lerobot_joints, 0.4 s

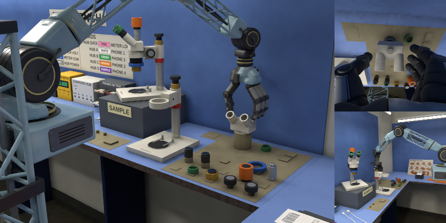R joints 4 56 -22 72 21 55 67, 853 -232 153, 0 -2 -100, -10 -100 2, 98, tips 0 -62 176, 30 60 178, 0 59 178, -30 59 178. Torso joints 625. Base. Camera -526 -855 599, 78 56 -29, 58 -82 -2
{"j1.pos": 3.9, "j2.pos": 56.1, "j3.pos": -21.6, "j4.pos": 72.5, "j5.pos": 20.6, "j6.pos": 55.1, "j7.pos": 67.0, "grip.pos": 64, "thumb_x.pos": 0.0, "thumb_y.pos": -61.8, "thumb_z.pos": 176.0, "index_x.pos": 30.3, "index_y.pos": 59.6, "index_z.pos": 178.2, "middle_x.pos": 0.0, "middle_y.pos": 59.4, "middle_z.pos": 178.3, "ring_x.pos": -30.3, "ring_y.pos": 59.2, "ring_z.pos": 178.2, "t1.pos": 624.8, "forward.pos": 0.0, "left.pos": 0.0, "turn_left.pos": 0.0}

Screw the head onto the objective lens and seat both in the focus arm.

{"j1.pos": 4.4, "j2.pos": 58.6, "j3.pos": -20.8, "j4.pos": 72.7, "j5.pos": 21.2, "j6.pos": 52.1, "j7.pos": 66.5, "grip.pos": 65, "thumb_x.pos": 0.0, "thumb_y.pos": -62.5, "thumb_z.pos": 175.8, "index_x.pos": 30.3, "index_y.pos": 60.0, "index_z.pos": 178.2, "middle_x.pos": 0.0, "middle_y.pos": 59.8, "middle_z.pos": 178.2, "ring_x.pos": -30.3, "ring_y.pos": 59.9, "ring_z.pos": 178.2, "t1.pos": 624.9, "forward.pos": 0.0, "left.pos": 0.0, "turn_left.pos": 0.0}
